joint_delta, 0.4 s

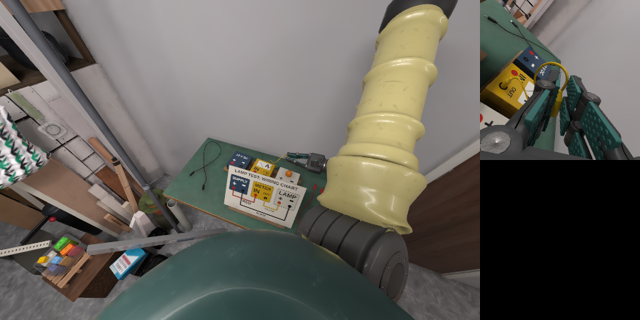R joints 141 47 -53 130 -88 85 142, 419 -549 225, 89 37 -26, 45 -74 50, 12. Torso joints 829. Base. Head -34 49. Camera 114 -45 815, 55 -36 -75, -55 -83 0

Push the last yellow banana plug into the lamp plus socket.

R428648592457431524661488 B500500500 E501500
